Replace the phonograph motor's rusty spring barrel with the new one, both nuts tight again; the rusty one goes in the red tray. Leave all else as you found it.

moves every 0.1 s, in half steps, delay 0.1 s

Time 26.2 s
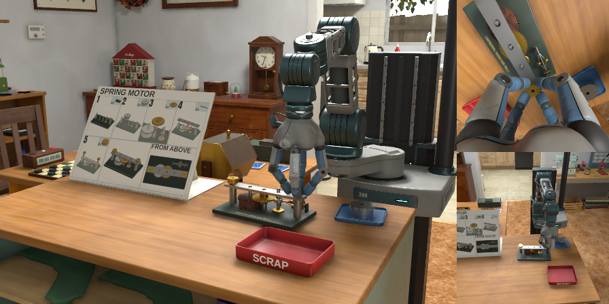C513 R539583526500600500599500485021t500480657i520500657m500521657r480500657e570500589

R500498500500386500500t500503499i495500498m500495498r504500498
R500498500500392500500t500499500i501500500m500501500r499500500
R500498500498432500500t500497500i503500500m500503500r497500500
R500500500498474500500t500495500i505500500m500505500r495500500
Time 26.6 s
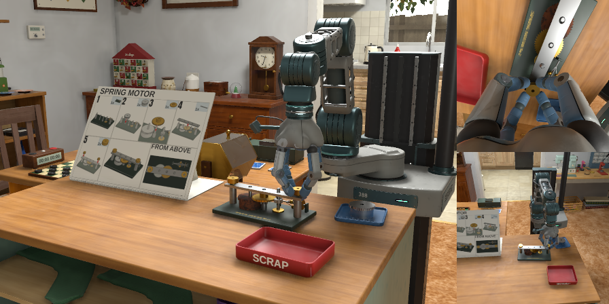C513 R539583526500600501581499559025t500478658i522500657m500522658r478500657e568501590

Rt500494499i506500499m500506499r493500500
Rt500495500i505500500r496500500
Ri502500500
R502500500500526500500m500501500
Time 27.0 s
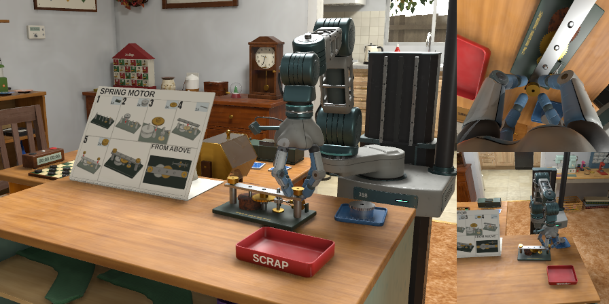C513 R539583526500600500578500563037t500472657i528500657m500528657r472500657e567501591

R502500500500570500500
R500500500500602500500
R500498500500612500500m500499500
R500498500502614500500
